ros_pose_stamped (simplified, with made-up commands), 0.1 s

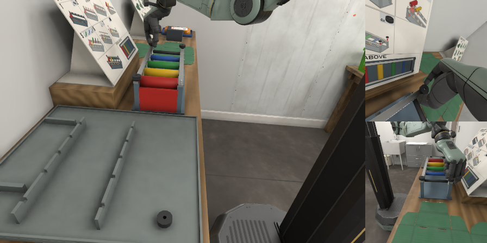R 604 -537 992, 0 0 -100, 53 -85 0, 19, tips 19 30 149, 20 83 150, 8 53 85, -13 49 78. Base. Camera 485 516 1268, -4 -83 -55, -100 0 8
pose: {position: {x: 0.6043, y: -0.5373, z: 0.9923}, orientation: {x: -0.962, y: -0.274, z: -0.001, w: 0.000}}
gripper: {position: 0.0191}
thumb: {thumb_x: 0.0194, thumb_y: 0.0298, thumb_z: 0.1489}
index: {index_x: 0.0203, index_y: 0.0830, index_z: 0.1500}
middle: {middle_x: 0.0083, middle_y: 0.0531, middle_z: 0.0852}
ring: {ring_x: -0.0133, ring_y: 0.0488, ring_z: 0.0783}
base: {forward: 0.0000, left: 0.0000, turn_left: 0.000}

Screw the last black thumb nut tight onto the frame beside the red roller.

pose: {position: {x: 0.6037, y: -0.5350, z: 1.0073}, orientation: {x: -0.961, y: -0.276, z: -0.001, w: 0.000}}
gripper: {position: 0.0244}
thumb: {thumb_x: 0.0194, thumb_y: 0.0258, thumb_z: 0.1489}
index: {index_x: 0.0193, index_y: 0.0859, index_z: 0.1500}
middle: {middle_x: 0.0083, middle_y: 0.0531, middle_z: 0.0869}
ring: {ring_x: -0.0133, ring_y: 0.0486, ring_z: 0.0795}
